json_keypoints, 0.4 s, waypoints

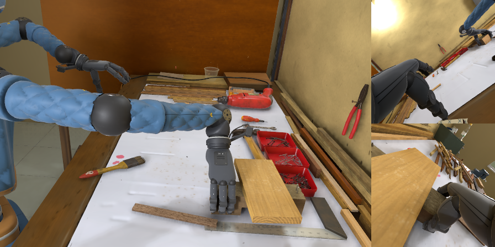R 499 -689 26, 3 -3 -100, -68 -73 0, 58, tips 17 9 124, 27 84 125, 6 84 125, -16 85 121. L 549 -58 152, 35 -42 -84, -54 64 -54, 96, tips 17 13 122, 29 -106 123, 6 -107 124, -18 -107 121. Camera -58 -1086 553, 64 64 -42, 73 -68 6
{"right": {"points": [494.4, -685.4, 145.6, 525.1, -660.5, 25.8, 472.1, -717.7, 25.7], "thumb": [16.9, 9.4, 123.8], "index": [26.9, 83.6, 124.7], "middle": [5.6, 84.1, 124.6], "ring": [-16.0, 84.6, 121.2]}, "left": {"points": [506.9, -7.8, 253.1, 517.4, -20.8, 120.9, 580.4, -94.9, 184.1], "thumb": [16.5, 13.0, 121.8], "index": [29.0, -105.7, 123.5], "middle": [5.6, -106.7, 124.4], "ring": [-18.0, -106.9, 121.3]}}

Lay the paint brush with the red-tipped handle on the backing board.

{"right": {"points": [504.6, -694.3, 146.5, 530.6, -675.6, 26.6, 487.3, -722.4, 26.8], "thumb": [18.2, 19.4, 123.8], "index": [26.9, 78.6, 124.7], "middle": [5.6, 81.1, 124.6], "ring": [-15.9, 83.5, 121.2]}, "left": {"points": [506.9, -7.7, 253.3, 517.3, -20.8, 121.0, 580.4, -94.8, 184.2], "thumb": [16.7, 13.1, 121.4], "index": [28.5, -105.7, 123.5], "middle": [5.6, -106.9, 124.4], "ring": [-17.5, -106.7, 120.6]}}
